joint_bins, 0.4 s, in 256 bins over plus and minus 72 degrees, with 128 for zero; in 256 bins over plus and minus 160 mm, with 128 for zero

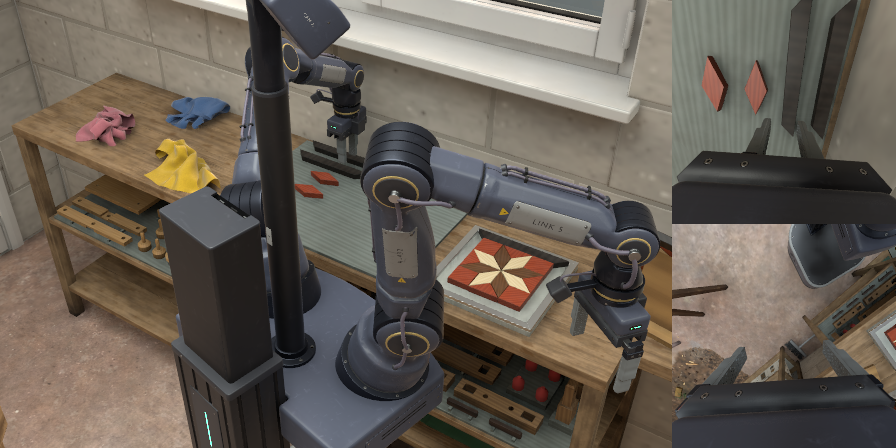R joints 47 -18 -5 108 -14 74 -25, 180 -471 302, -1 0 -100, 44 90 0, 110. L joints 30 49 8 63 -27 63 -92, 550 462 77, 0 0 -100, 98 21 -1, 37. Torso joints 491. Base. Camera -656 -836 1174, 53 60 -60, 73 -68 -3

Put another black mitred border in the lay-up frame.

128 128 128 128 128 128 128 255 137 136 129 110 130 134 113 85 128 128 128 128
